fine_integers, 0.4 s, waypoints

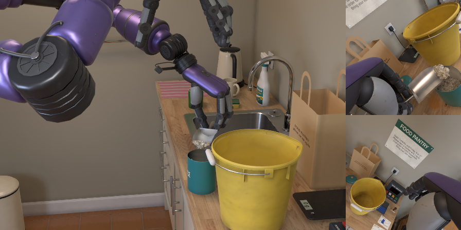R 713 -279 658, 0 0 -100, 100 0 0, 168, tips 26 -18 216, 37 182 218, 7 183 219, -22 184 213, -49 181 180. L 896 238 187, 4 -5 -100, -85 52 -6, 11, tips 26 -62 217, 36 -100 219, 7 -99 218, -22 -96 212, -48 -99 191. Camera 551 -1501 945, 11 92 -37, 99 -12 -1
71322,-27922,65780,22226,22166,-29,16800,2616,-1850,21619,3687,18235,21831,693,18312,21929,-2193,18382,21281,-4909,18074,18003,89571,23833,18675,-15259,27313,-1067,1125,2645,-6208,21686,3610,-9978,21884,675,-9928,21838,-2229,-9590,21244,-4850,-9922,19132

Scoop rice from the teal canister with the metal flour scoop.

71302,-28030,65775,22232,22172,-30,16800,2613,-1849,21619,3689,18233,21832,692,18310,21930,-2195,18379,21282,-4910,18071,18004,89766,24110,18680,-15475,27312,-1377,0,2247,-9308,20583,3537,-8212,21203,769,-9026,21437,-2101,-9121,21125,-4851,-9925,19130
